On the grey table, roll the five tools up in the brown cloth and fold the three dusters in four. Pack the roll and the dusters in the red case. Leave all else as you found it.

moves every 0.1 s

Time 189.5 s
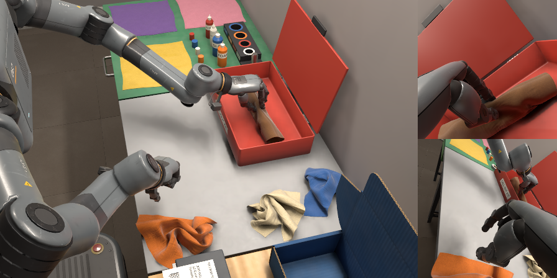C545 R474717424500600501535499594018t517523623i526570625m506544575r487540567e447621329 L543723512546588512415548478010t515479624i523453624m506451625r487446620e420671536

L491501498499500504500
L491501498499500504500
L492500498499500504500
L494500498499500503500
L496499499500500502500
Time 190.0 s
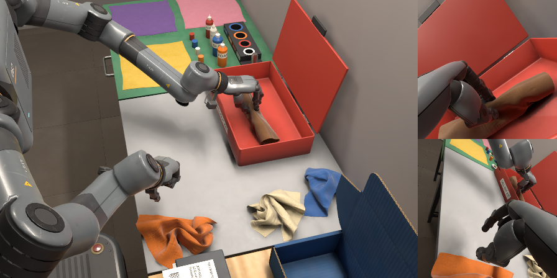C545 R474717424500600501535499594018t517523623i526570625m506544575r487540567e447621329 L539724510540591510412542477010t516479624i523453624m506451625r487446620e419670539

hold
L499499500
hold
hold
hold
L499500499499500501500
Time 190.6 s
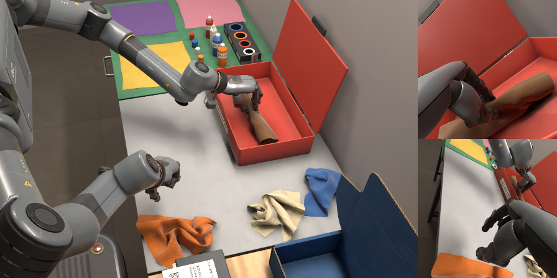C545 R474717424500600501535499594018t517523623i526570625m506544575r487540567e447621329 L538724510540591510412541477010t516479624i523453624m506451625r487446620e419670539

L498500499499500503500
L497500499499500504500
L495501499499500506500
L494502500498500508500
L493501499498500508500e504489505
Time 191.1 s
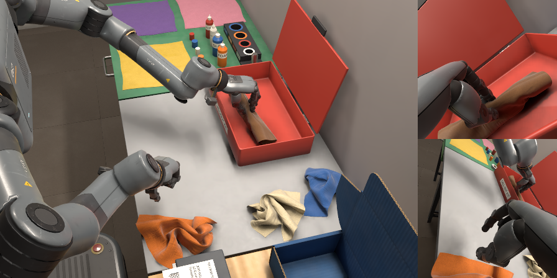C545 R474717424500600501535499594018t517523623i526570625m506544575r487540567e447621329 L535725510530595507408531476010t516479624i523453624m506451625r487446620e420667541

L493501498498500509500
L493501498498500509500
L492502498498500509500
L492502499498500509500
L493501499498500509500
